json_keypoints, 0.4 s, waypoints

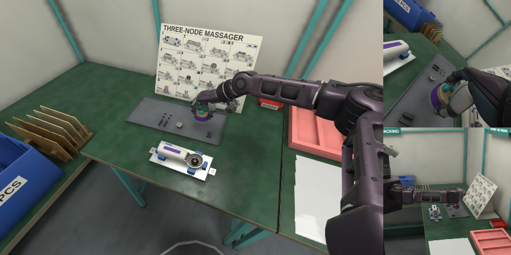R 566 -102 880, 7 13 -99, 52 84 15, 48, tips 13 8 104, 20 68 105, 5 69 105, -9 36 47, -18 35 43. Base. Camera 129 -12 1316, 65 -8 -76, -12 -99 0
{"arm": {"points": [557.2, -118.2, 998.7, 547.8, -130.9, 875.0, 583.4, -74.0, 885.0], "thumb": [12.6, 8.0, 104.5], "index": [20.0, 67.9, 105.0], "middle": [5.0, 69.0, 105.3], "ring": [-8.6, 36.1, 47.1], "little": [-18.3, 35.3, 43.0]}, "base": [0.0, 0.0, 0.000]}

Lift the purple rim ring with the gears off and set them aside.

{"arm": {"points": [568.1, -122.3, 956.5, 563.5, -127.6, 833.9, 591.1, -84.2, 842.1], "thumb": [13.7, 34.2, 99.6], "index": [18.0, 55.1, 103.3], "middle": [5.0, 56.0, 102.3], "ring": [-8.0, 34.6, 47.5], "little": [-18.0, 35.4, 43.0]}, "base": [0.1, 0.0, 0.000]}
